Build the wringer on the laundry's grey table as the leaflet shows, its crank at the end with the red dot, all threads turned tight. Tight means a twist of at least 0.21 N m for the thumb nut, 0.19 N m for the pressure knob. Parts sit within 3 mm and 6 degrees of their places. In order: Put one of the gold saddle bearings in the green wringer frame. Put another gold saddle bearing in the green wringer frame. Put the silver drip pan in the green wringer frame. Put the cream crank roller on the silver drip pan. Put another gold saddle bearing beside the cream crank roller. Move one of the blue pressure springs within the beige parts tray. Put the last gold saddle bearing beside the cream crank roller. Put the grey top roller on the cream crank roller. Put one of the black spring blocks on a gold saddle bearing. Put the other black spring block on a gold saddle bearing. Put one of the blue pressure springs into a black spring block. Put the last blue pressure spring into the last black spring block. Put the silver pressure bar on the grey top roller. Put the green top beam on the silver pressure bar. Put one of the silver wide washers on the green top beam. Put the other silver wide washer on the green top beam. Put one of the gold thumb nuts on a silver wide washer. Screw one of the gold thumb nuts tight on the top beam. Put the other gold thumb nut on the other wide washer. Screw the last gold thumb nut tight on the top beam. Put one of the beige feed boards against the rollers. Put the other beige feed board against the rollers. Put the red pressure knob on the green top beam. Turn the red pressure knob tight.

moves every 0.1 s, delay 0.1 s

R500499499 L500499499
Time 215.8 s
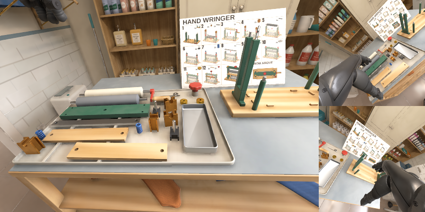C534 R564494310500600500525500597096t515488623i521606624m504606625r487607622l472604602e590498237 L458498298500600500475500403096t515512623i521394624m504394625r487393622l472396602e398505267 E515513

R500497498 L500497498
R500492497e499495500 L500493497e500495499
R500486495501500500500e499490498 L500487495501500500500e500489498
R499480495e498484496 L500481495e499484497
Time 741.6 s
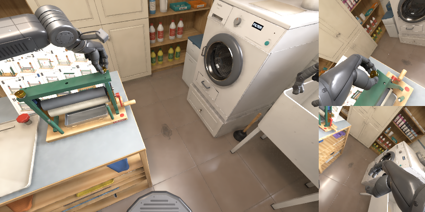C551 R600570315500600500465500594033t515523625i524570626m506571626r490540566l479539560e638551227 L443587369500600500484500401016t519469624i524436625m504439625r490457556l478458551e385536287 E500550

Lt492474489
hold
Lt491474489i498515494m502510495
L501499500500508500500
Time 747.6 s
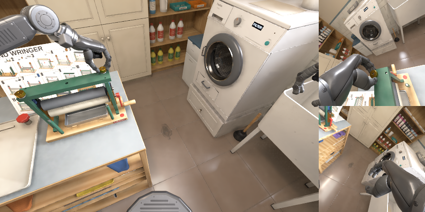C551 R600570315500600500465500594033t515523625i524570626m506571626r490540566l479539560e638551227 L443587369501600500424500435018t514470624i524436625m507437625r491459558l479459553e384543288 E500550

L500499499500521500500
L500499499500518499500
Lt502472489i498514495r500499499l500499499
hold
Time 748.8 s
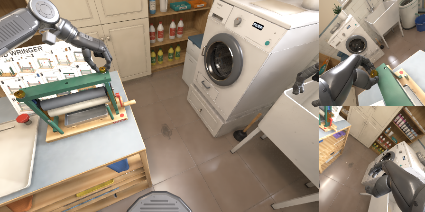C551 R600570315500600500465500594033t515523625i524570626m506571626r490540566l479539560e638551226 L443587369501600500405501470017t520469624i523434625m506440624r490457556l478458551e390547294 E500550

L501499496500507500500e504498505
L501499496500517500500t493473489e512499511
L501499496499520500500e515500512
L501499496499513500500
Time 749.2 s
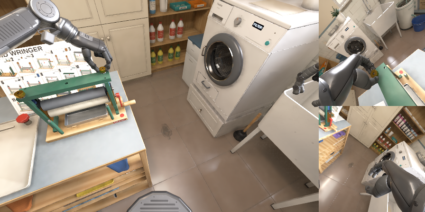C551 R600570315500600500465500594033t515523625i524570626m506571626r490540566l479539560e638551226 L443587369501600500402501478017t520469624i524434625m506440624r490457556l478458551e391546295 E500550

Lt491473489m500508496
L501499495500502500500
hold
L501499496
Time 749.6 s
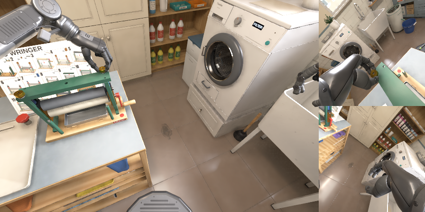C551 R600569315500600500465500594033t515523625i524570626m506571626r490540566l479539560e638551226 L443587369501600500401501488016t520469624i525434625m505440624r490457556l478458551e394546297 E500550

L501499496500503500500t490474489
L501499496500512501500
L501499496500520501500
L501499496499518500500
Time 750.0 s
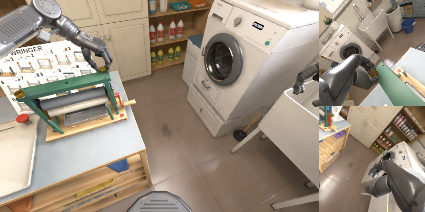C551 R600569315500600500465500594033t515523625i524570626m506571626r490540566l479539560e638551226 L443587369501600500400501497016t519468624i525434625m505440624r490457556l478458551e397546299 E500550

hold
Lt488474488m501507497
hold
hold
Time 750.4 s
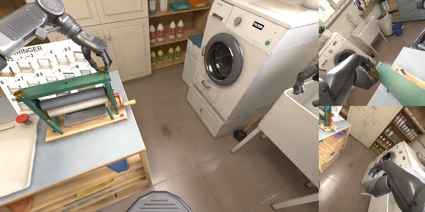C551 R600569314500600500465500594033t515523625i524570626m506571626r490540566l479539560e638551226 L443587369501600500400501507016t519469624i525434625m505441624r490457556l478458551e399547301 E500550

Lt495487496i498509498m501503499
Lt508502501i500499500m500499500
Lt511508504m499496501
Lt511507503i500497500m499495501
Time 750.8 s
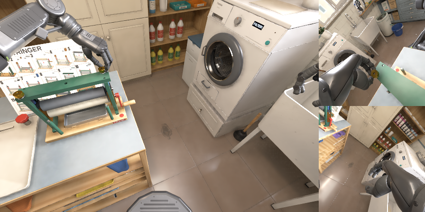C551 R600570314500600500465500594033t515523625i524570626m506571626r490540566l479539560e638551226 L443587369501600500400501508009t505463621i524435625m505443623r490457556l478458551e399547300 E500550

Lt512506502i500497500m500496500
Lt512504501i500496500m500497500
Lt508508500i500493500m501490500r500502503l501502502
Lt504508500i500495500m501489500r500503504l500501502
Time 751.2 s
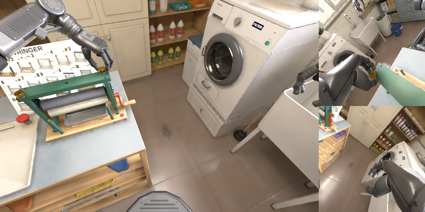C551 R600569315500600500465500594033t515523625i524570626m506571626r490540566l479539560e638551227 L443586369501600500400501509024t515473624i524431625m504436625r490457556l478458551e399547301 E500550

Lt500506500i499498500m502490500r500502506l500501504
Lt497502500m501497501l500501503
Lt497499500l501503504
Lt498499500r500500502l501502503
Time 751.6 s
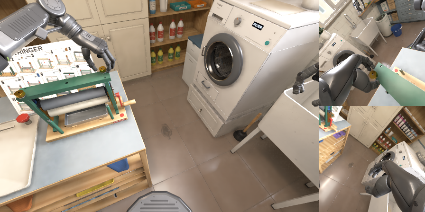C551 R600569315500600500465500594033t515523625i524570626m506571626r490540566l479539560e638551227 L443587369501600499400501509039t517480624i524427625m506425625r490460562l478459555e399547302 E500550

Lm500501500r500500502l501501504
Lr500500502
Lr500500502
L499497499r500500502
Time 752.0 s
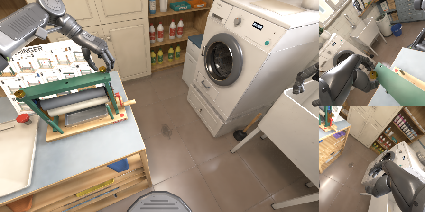C551 R600569315500600500465500594033t515523625i524570626m506571626r490540566l479539560e638551227 L443587369501600499400501509037t516479624i523427625m506427625r490460565l479462559e399547302 E500550

L499489499
L499482499
L500484500
hold
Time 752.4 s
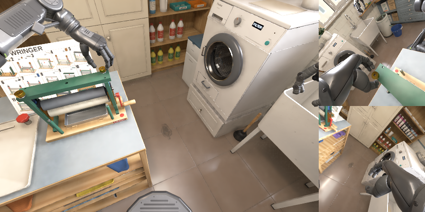C551 R600569315500600500465500594033t515523625i524570626m506571626r490540566l479539560e638551227 L443582369501600499400501509037t515479624i523427625m506427625r490460566l479461560e399545302 E500550

L499498499
hold
hold
hold
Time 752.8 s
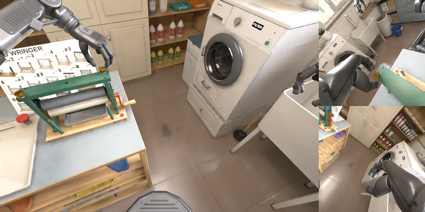C551 R600569315500600500465500594033t515523625i524570626m506571626r490540566l479539560e638551227 L443582369501600499400501509037t515479624i523427625m506427625r490460566l479461560e399545302 E500550

hold
Lt499504501i499495501m500504498
Lt499513502i497484502m499517487
Lt500524501i496478501m499529467
Lt500527498i495475498m500523458
Lt500520497i494482497m501511465
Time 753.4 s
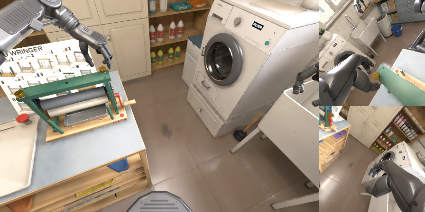C551 R600569315500600500465500594033t515523625i524570626m506571626r490540566l479539560e638551227 L443582369501600499400501509052t515497626i520408627m505451602r490460566l479461560e399545302 E500550

Lm501503485
Lm501501494
Lm500500497
hold
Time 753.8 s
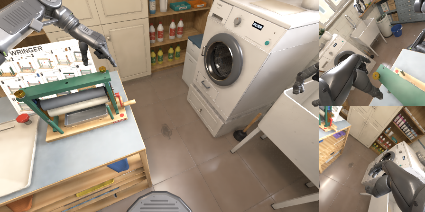C551 R600569315500600500465500594033t515523625i524570626m506571626r490540566l479539560e638551227 L443582369501600499400501509070t515512623i515395623m506457578r490460566l479461560e399545302 E500550

hold
Lm500500499
Lt500494501i506500501m500505499r500505498l501503500
Lt499489502
Lt498475503i505499500m500505499r500505499l501503500
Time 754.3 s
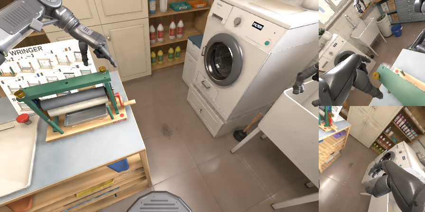C551 R600569315500600500465500594033t515523625i524570626m506571626r490540566l479539560e638551227 L443582369501600499400501509067t515508624i518394624m506459574r490462566l479463560e399545302 E500550

Lt499470502i501497499m500504498r500503501l501502501
Lt501473500i501497499r500503502
Lt502481498
Ll501500500
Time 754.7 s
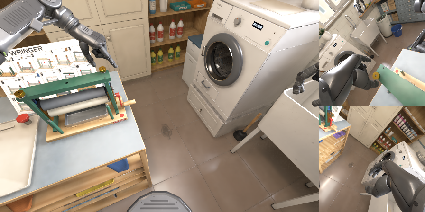C551 R600569315500600500465500594033t515523625i524570626m506571626r490540566l479539560e638551227 L443582369501600499400501509032t514475626i522391623m506464572r491467567l480466561e399545302 E500550

hold
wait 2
L489492502500496501500
L477486504500491501500
L464484507501485501500e487489489
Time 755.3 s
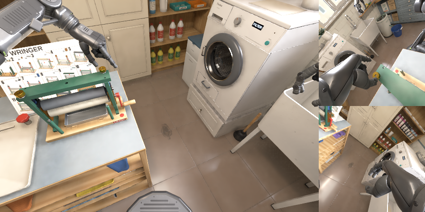C551 R600569315500600500465500594033t515523625i524570626m506571626r490540566l479539560e638551227 L442581369501600499400501507027t515470624i522391623m506464572r491467567l480466560e399544302 E500550

L457489507500482501500
L453492506500480502500
L453495504500480502500
L453498502500480502500
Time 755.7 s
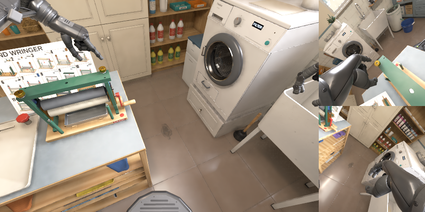C551 R600569315500600500465500594033t515523625i524570626m506571626r490540566l479539560e638551227 L427576372499600499401499485027t515470624i522391623m506464572r491467567l480466560e394541298 E500550

L453501500500480502500
L454503496500480502500e479499480
L453505494500480502500e479498479
L454509491499481502500
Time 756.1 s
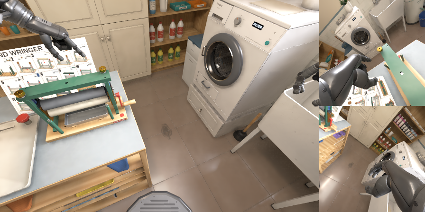C551 R600569315500600500465500594033t515523625i524570626m506571626r490540566l479539560e638551227 L409576372497600498409496458027t515470624i522391623m506464572r491467567l480466560e387541291 E500550

L454512489499480501500
L454515485499480501500
L453517483499480501500
L454520480499481502500
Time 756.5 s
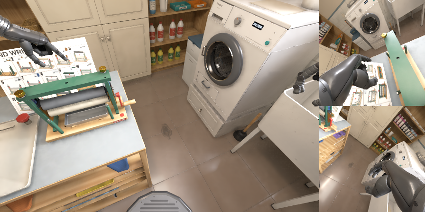C551 R600569315500600500465500594033t515523625i524570626m506571626r490540566l479539560e638551227 L391581368496600496424494436027t515470624i522391623m506464572r491467567l480466560e379543281 E500550

L453523478499480502500
L455525476499481502500e482508469
L456526474499481501500e485506468
L458527473499482501500
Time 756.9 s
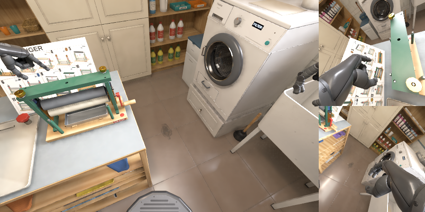C551 R600569315500600500465500594033t515523625i524570626m506571626r490540566l479539560e638551227 L371592358495600493446491416027t515470624i522391623m506464572r491467567l480466560e370548267 E500550

L459529472499482501500
L461530471498483501500
L463530470498484500500
L463532469499484500500
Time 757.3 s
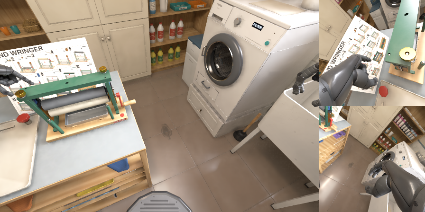C551 R600569315500600500465500594033t515523625i524570626m506571626r490540566l479539560e638551227 L355603347496599490468489406027t515470624i522391623m506464572r491467567l480466560e366551255 E500550

L464532469499485501500
L465533468499485501500
L467532468499486501500
L471529472499488500500
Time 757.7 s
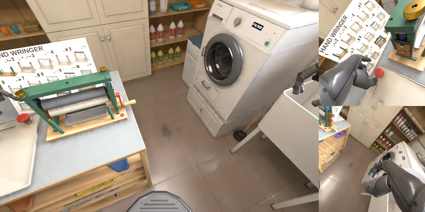C551 R600569315500600500465500594033t515523625i524570626m506571626r490540566l479539560e638551228 L342614336498599488485488402027t515470624i522391623m506464572r491467567l480466560e364553248 E500550

L476523477499490500500
L486514487499494500500
hold
hold
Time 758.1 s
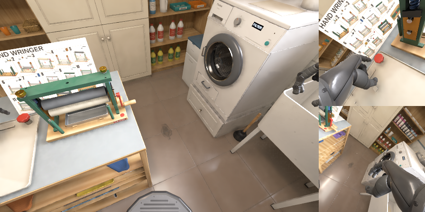C551 R600569315500600500465500594033t515523625i524570626m506571626r490540566l479539560e639551228 L333624327500599487499487401027t515470624i522391623m506464572r491467567l480466560e364554243 E500550

hold
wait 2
L501499501
L502499502
hold
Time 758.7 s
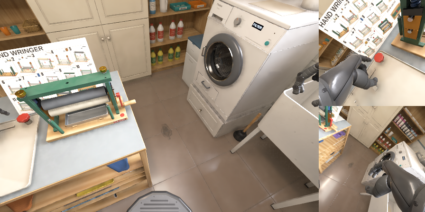C551 R600569315500600500465500594033t515523625i524570626m506571626r490540566l479539560e639551228 L333624327500599486499486401027t515470624i522391623m506464572r491467567l480466560e364554243 E500550

hold
hold
hold
B499503508
B498509522
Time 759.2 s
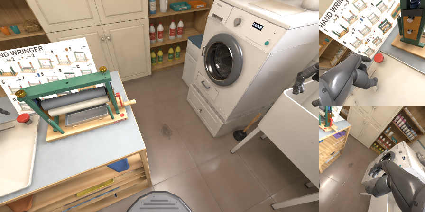C551 R600569315500600500465500594033t515523625i524570626m506571626r490540566l479539560e639551228 L333624327500599486499486401027t515470624i522391623m506464572r491467567l480466560e364554243 E500550

B496517540
B494524554
B492529566
B491531571
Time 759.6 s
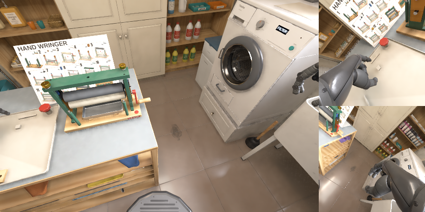C551 R599570315500600500465500594033t515523625i524570626m506571626r490540566l479539560e639551224 L333624327500599486499486401027t515470624i522391623m506464572r491467567l480466560e364554246 E500550

B491531572
B491529569
B493524559
B495519546
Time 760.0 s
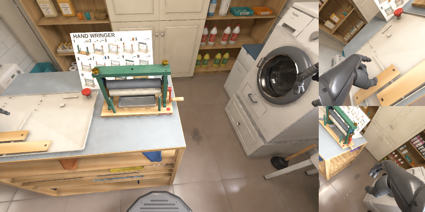C551 R600569315500600500465500594033t515523625i524570626m506571626r490540566l479539560e641551225 L333624327500599486499486401027t515470624i522391623m506464572r491467567l480466560e366554246 E500550

B497512529
B498506513
hold
hold
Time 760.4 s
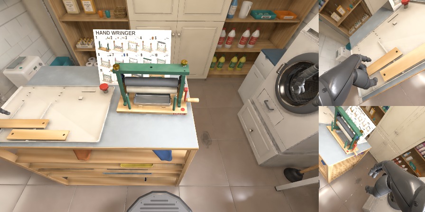C551 R600569315500600500465500594033t515523625i524570626m506571626r490540566l479539560e639551228 L334624327500599487499487401027t515470624i522391623m506464572r491467567l480466560e365554243 E500550

hold
hold
L500501500
L500509500
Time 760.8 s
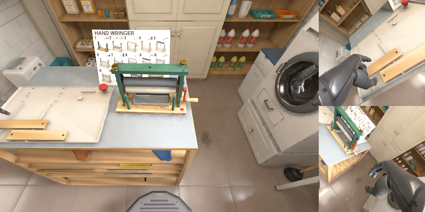C551 R600569315500600500465500594033t515523625i524570626m506571626r490540566l479539560e638551228 L333624327500599486499486401027t515470624i522391623m506464572r491467567l480466560e364554243 E500550

R501500501 L500517499
L500523499500499500500
L500521499
L500514499
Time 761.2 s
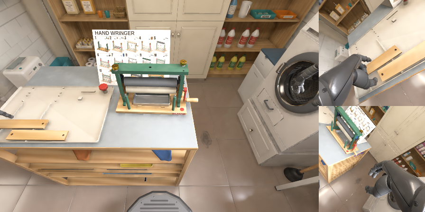C551 R600569315500600500465500594033t515523625i524570626m506571626r490540566l479539560e639551228 L333631327500599486500486401027t515470624i522391623m506464572r491467567l480466560e364555244 E500550

hold
R501500500
hold
hold
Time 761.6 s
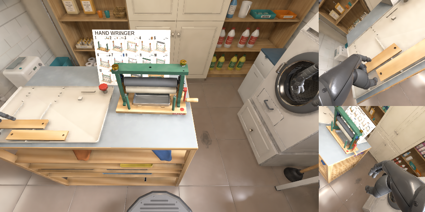C551 R600569315500600500465500594033t515523625i524570626m506571626r490540566l479539560e639551228 L333633326500599487500487401027t515470624i522391623m506464572r491467567l480466560e364555245 E500550

L501508500499500501500
L501517499
L501520499
L500514500
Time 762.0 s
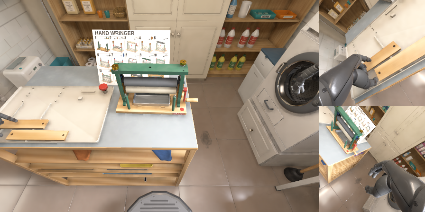C551 R600569315500600500465500594033t515523625i524570626m506571626r490540566l479539560e638551227 L333638326500599486500486401027t515470624i522391623m506464572r491467567l480466560e364556246 E500550

L500507501
L500502501
L501499506i499500500
L501499511
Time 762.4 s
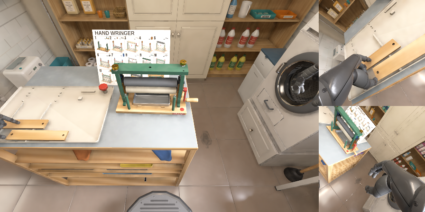C551 R600569315500600500465500594033t515523625i524570626m506571626r490540566l479539560e638551228 L333640326500599486500486401027t515470624i522391623m506464572r491467567l480466560e364557248 E500550

L501500515i498500500
L501500516
L501500516i500501500
L501499514i501500500
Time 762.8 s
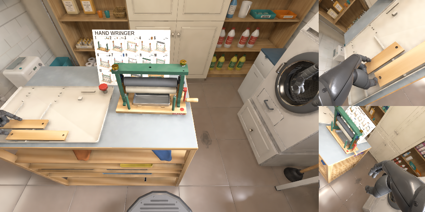C551 R600569315500600500465500594033t515523625i524570626m506571626r490540566l479539560e638551227 L333640331500599486500486401027t515470624i520391623m506464572r491467567l480466560e365558252 E500550

L500500509i503499500
L500498504i502499500
L500494501i501500500
L501488502i499500500
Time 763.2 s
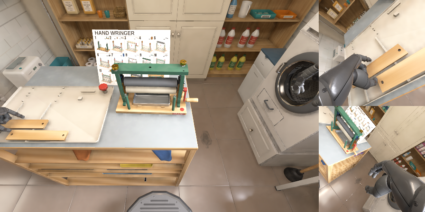C551 R600569315500600500465500594033t515523625i524570626m506571626r490540566l479539560e639551227 L333640334500599486500486401027t515470624i522391623m506464572r491467567l480466560e366559256 E500550

L501486507503500500500i499500500
L502488515507500500500
L502494520510500500500
L503499522510500500500
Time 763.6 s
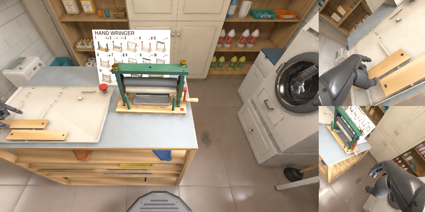C551 R600569315500600500465500594033t515523625i524570626m506571626r490540566l479539560e638551227 L333636339500600493500493400027t515470624i521391623m506464572r491467567l480466560e366559255 E500550

L502500516507499500500
hold
hold
hold
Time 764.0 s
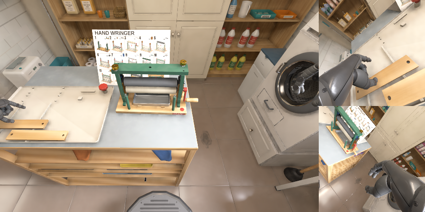C551 R600569315500600500465500594033t515523625i524570626m506571626r490540566l479539560e639551227 L334636343500600499501499400027t515470624i521391623m506464572r491467567l480466560e367560256 E500550

hold
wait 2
L501500500
L501500499500501500500
hold
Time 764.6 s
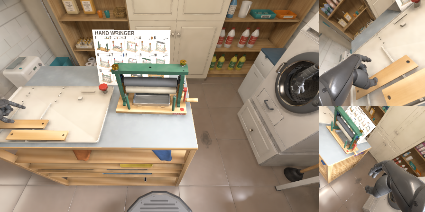C551 R600569315500600500465500594033t515523625i524570626m506571626r490540566l479539560e638551227 L334636343500600500501500400027t515470624i521391623m506464572r491467567l480466560e367560256 E500550

L500499500
hold
hold
L501501501
L501503500
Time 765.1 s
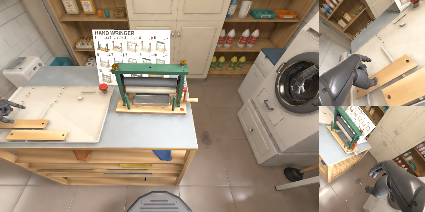C551 R600569315500600500465500594033t515523625i524570626m506571626r490540566l479539560e638551227 L334636343500600500500500400027t515470624i521391623m506464572r491467567l480466560e367560256 E500550

hold
hold
L500499501
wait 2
L500487494497500500500
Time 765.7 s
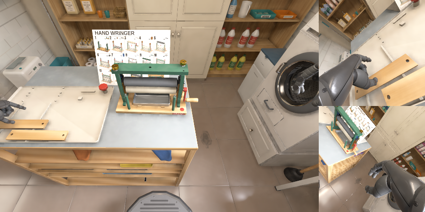C551 R600569315500600500465500594033t515523625i524570626m506571626r490540566l479539560e638551227 L334637343500600500500500400027t515470624i521391623m506464572r491467567l480466560e367560257 E500550

L500476486493500500500
L499473472488499500500
L500482463484499500500
L499497466485499500500
